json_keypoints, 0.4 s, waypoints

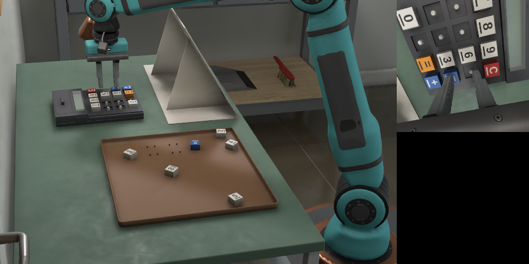R 702 -337 58, 0 0 -100, 100 4 0, 31. Base. Camera 821 1364 791, -19 -86 -46, -98 21 2
{"arm": {"points": [701.9, -337.0, 178.1, 676.1, -337.7, 58.1, 727.0, -335.7, 58.0]}, "base": [0.0, 0.0, 0.000]}

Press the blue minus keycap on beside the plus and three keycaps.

{"arm": {"points": [703.2, -336.5, 162.8, 677.7, -337.2, 42.8, 728.6, -335.2, 42.8]}}
